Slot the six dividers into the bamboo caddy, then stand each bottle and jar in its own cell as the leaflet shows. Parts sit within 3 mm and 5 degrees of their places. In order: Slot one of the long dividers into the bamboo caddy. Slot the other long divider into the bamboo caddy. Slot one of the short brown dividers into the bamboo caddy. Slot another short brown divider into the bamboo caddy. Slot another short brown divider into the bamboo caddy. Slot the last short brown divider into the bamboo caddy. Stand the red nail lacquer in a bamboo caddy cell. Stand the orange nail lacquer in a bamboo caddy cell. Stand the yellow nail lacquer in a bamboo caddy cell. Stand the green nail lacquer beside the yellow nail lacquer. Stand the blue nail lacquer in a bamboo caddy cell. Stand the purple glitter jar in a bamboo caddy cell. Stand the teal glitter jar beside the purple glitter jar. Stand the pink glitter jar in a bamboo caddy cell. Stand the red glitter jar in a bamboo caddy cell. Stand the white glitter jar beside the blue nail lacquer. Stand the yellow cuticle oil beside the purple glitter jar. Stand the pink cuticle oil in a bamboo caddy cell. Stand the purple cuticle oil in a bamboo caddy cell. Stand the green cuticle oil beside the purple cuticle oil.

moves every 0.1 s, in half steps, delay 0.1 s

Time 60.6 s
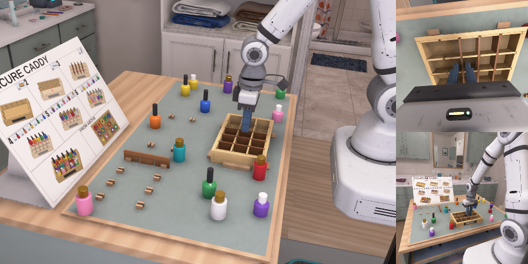C530 R543638495501600500473500404016e600510485

R438432471
R417456462
R404482456
R401498454
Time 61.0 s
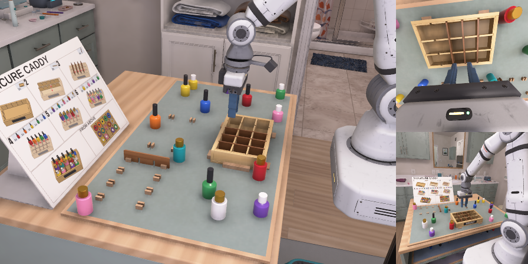C530 R529625488501600500473501404024e603509482

R401508454
R399514453
R399516453
R401518454
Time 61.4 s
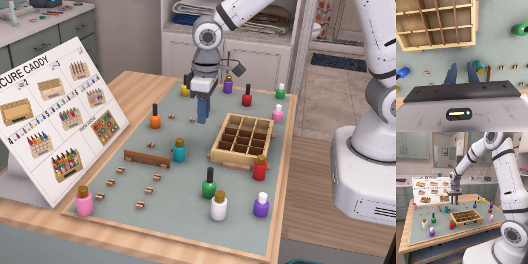C530 R508626479502600500473501404024e587515480

R401520454
R403524455
R404530453
R409536457499500502500
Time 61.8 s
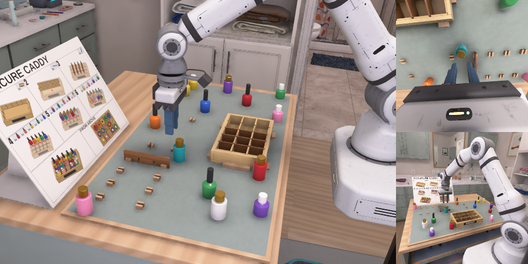C530 R488630469502600500473501404024e571526475

R428544467
R454544479
R479530491
hold
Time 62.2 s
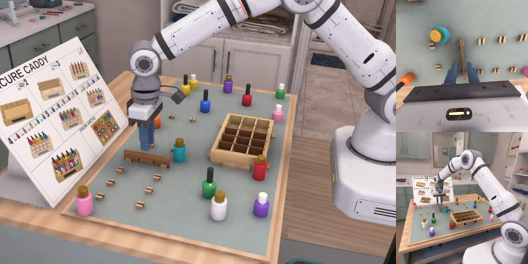C530 R475638463502600500473501404024e558538472

R500502500
hold
R500504500
R502518501
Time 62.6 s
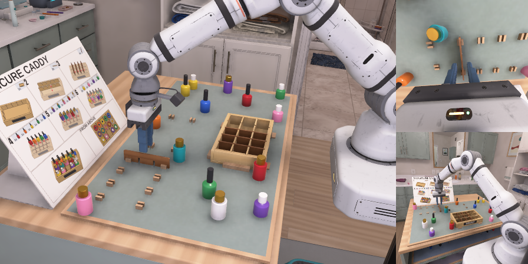C530 R474639463501600500473500404024e557539472

R502532501
R502540501
R500536500500500500488
R500528500
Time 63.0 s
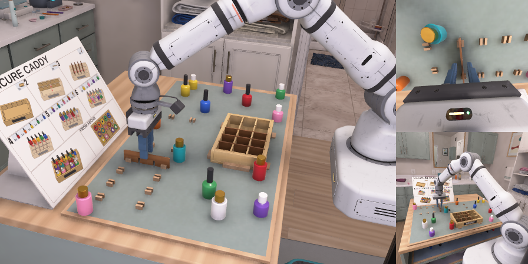C530 R475645463501600500473500404024e555541471

R500518500
hold
R501504498
R501502498500500500488
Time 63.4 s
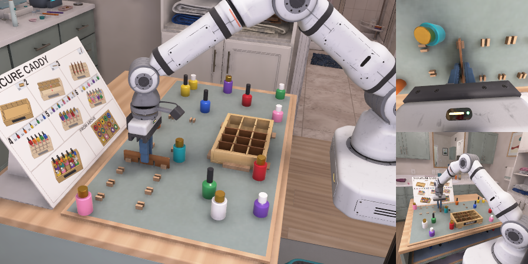C530 R475647463501600500473500404012e554543471

hold
hold
hold
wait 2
R502474501
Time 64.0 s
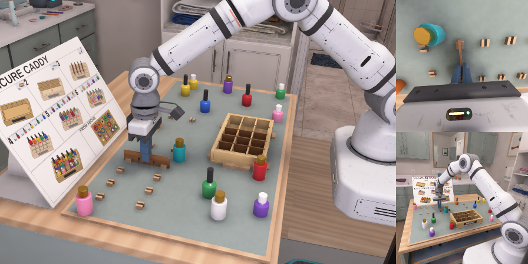C530 R475648463501600500473500404003e554543471

R503444502
R513418509
R529414517499500497500
R554426531
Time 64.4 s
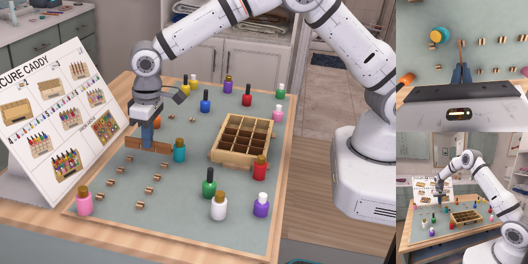C530 R476635464501600500473500404003e558538472

R575448542
R587470550
R592484553499500497500
R592496556
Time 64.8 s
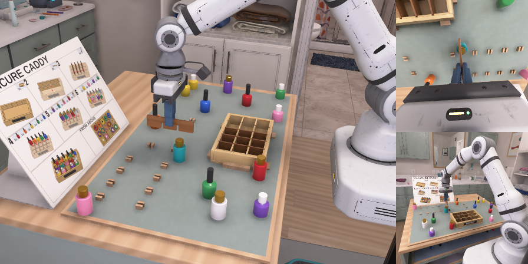C530 R492625473502600499473500404003e571525476

R592504556499500497500
R593508555
R592508553501500496500
R592508553
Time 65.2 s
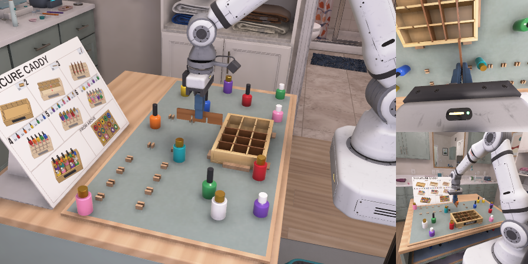C530 R511625484503600498473499404003e585516481

R592510553
R593512555
R591516555501500498500
R589524554
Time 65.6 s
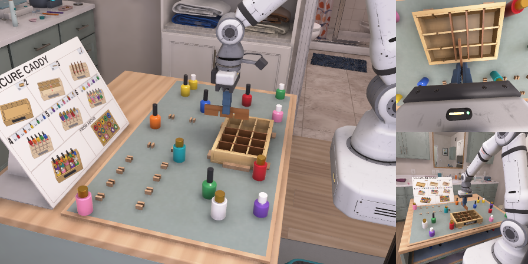C530 R530627495504600498473499404003e597511485

R582530550501500496500
R562536536
R538538523
R518526509
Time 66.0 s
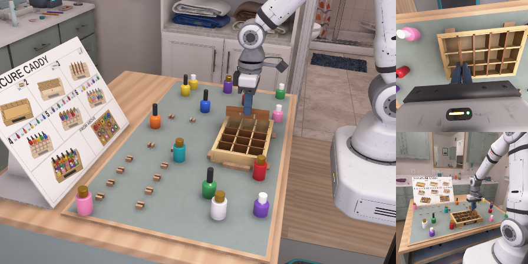C530 R545633504506600498473500404003e604508487

hold
R500502500500500500500
hold
hold
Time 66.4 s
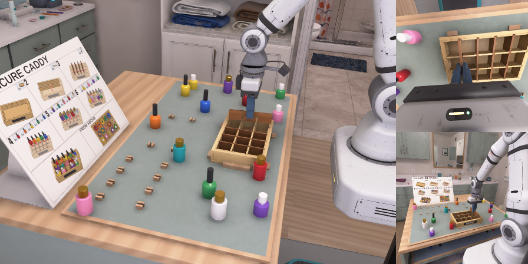C530 R547635505506600498474500404003e603509488

R498506499
R498510499
R497514501
R497514501
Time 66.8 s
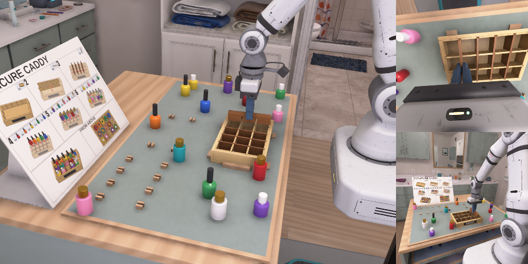C530 R546636505506600498474500404003e602509488

R497514501
R497512501
R500512500501500503500
R502512501501500506500
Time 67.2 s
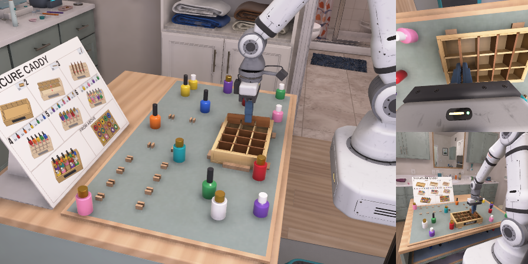C530 R546638505506600498474500404003e600510489

R502514501503500507500
R500514500503500507500
R501514498501500506500
R500512500
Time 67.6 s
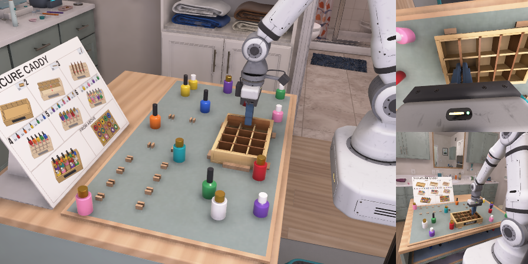C530 R546641505502600500473500404003e600510489

R502512501
R500512500
R500514500
R500514500
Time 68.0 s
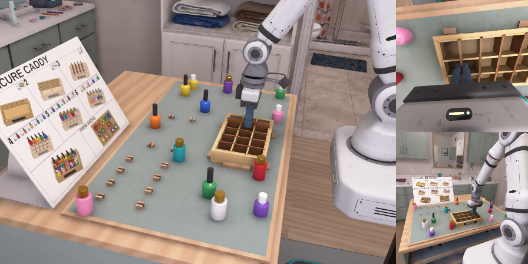C530 R546643505501600500473500404003e599510489

R500512500
R500512500
R500510500
R500508500
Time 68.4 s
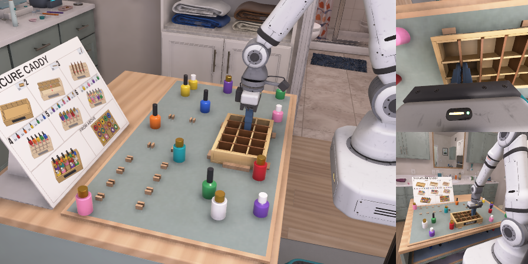C530 R546645505501600500473500404003e597511490

hold
hold
R500502500
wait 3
R500504500500500500513
hold
R500506500
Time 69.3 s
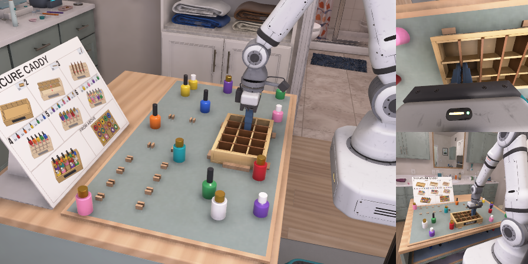C530 R546645505501600500473500404003e597511490

hold
hold
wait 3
R500472500
R501440503
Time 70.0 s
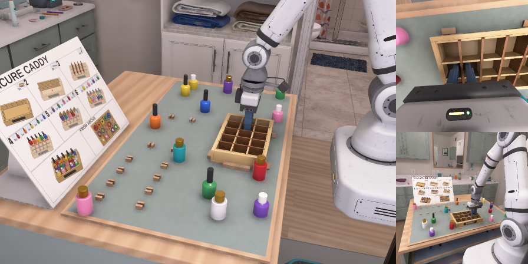C530 R546646505501600500473500404016e596511490

R503416514
R506410530500500500519
R506424559
R510444583
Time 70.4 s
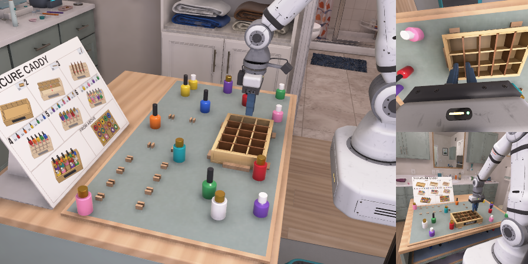C530 R546630508501600500473500404019e609507487

R510470600
R510488608
R511500610
R511508610
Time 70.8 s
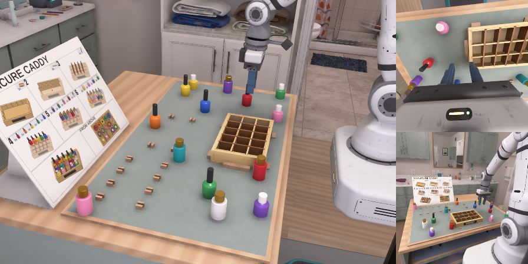C530 R548622527500600499473499404035e612507491

R511512610
R510518608
R508524589
R506528564
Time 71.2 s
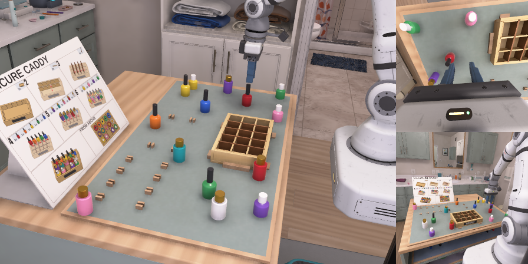C530 R551623549500600499473499404035e607510501

R504520534
hold
hold
hold
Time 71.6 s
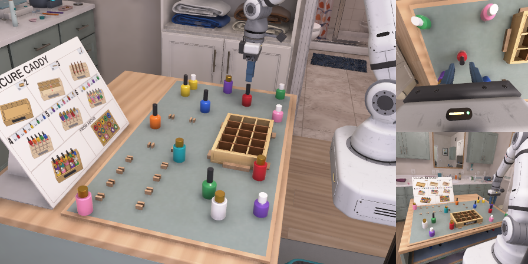C530 R552626558501600499473499404035e605512507

R498524499
R497544501
R499552502
R499546502500500500488
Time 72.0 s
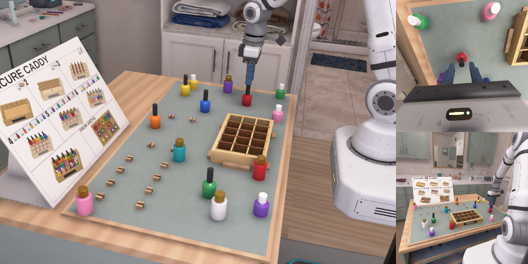C530 R552630557501600499473499404035e603513508

R501534498
R501524498
R500512500
hold
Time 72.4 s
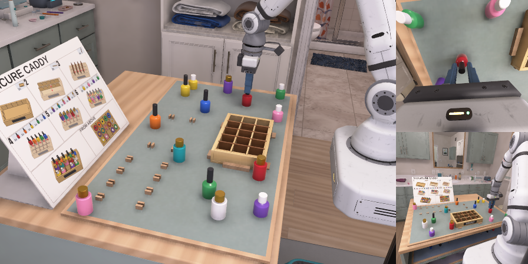C530 R551638557501600499473499404023e599515512

hold
R500502500500500500477
hold
hold
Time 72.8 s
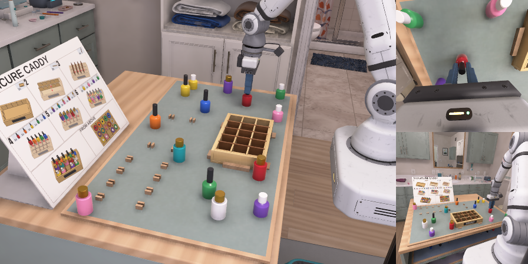C530 R551638558501600499473499404015e599515512

hold
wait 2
R499474497
R498446492
R492426468
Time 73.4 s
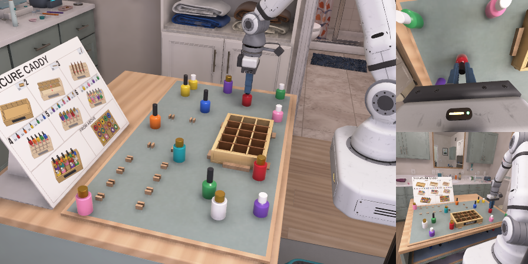C530 R551636558501600499473499404014e600515511

R484428444
R477442422
R474462409
R472480400
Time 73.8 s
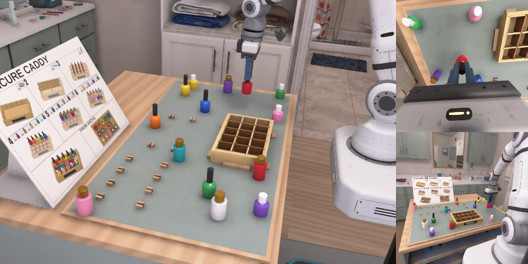C530 R548622548501600500473500404014e607510500

R469490398
R470496396
R469500398
R470504396
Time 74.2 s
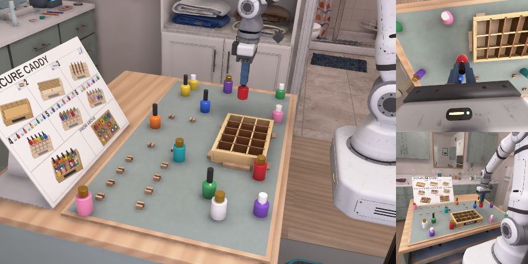C530 R542618527501600500473500404014e610507492

R469506398
R469504398
R470504396
R469504395
